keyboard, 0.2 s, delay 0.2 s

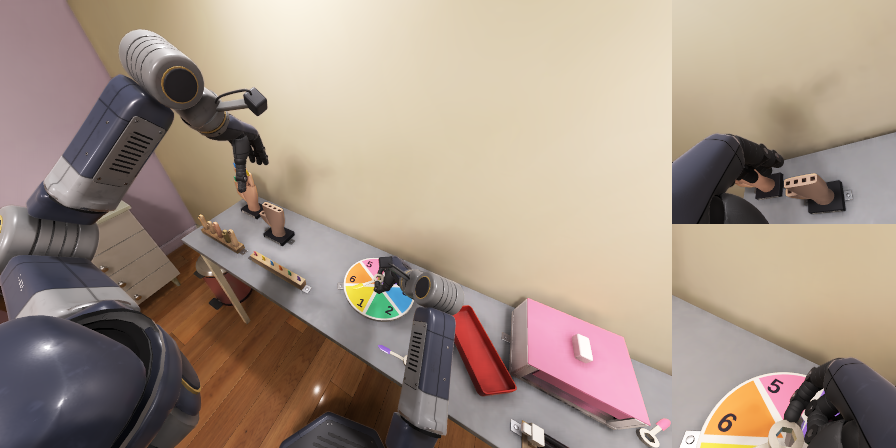R 119 559 364, -47 87 15, 32 1 95, 14, tips 18 26 107, 17 66 108, 7 45 63, -10 42 57, -22 41 51. L -186 260 449, 0 100 0, -14 0 -99, 96, tips 15 12 123, 21 -106 124, 4 -106 125, -13 -107 122, -28 -104 102. Base. Camera 655, 0 68 73, 100 0 0

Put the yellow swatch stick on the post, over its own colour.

R> d3 f5 w6 q1 x14 L> s1
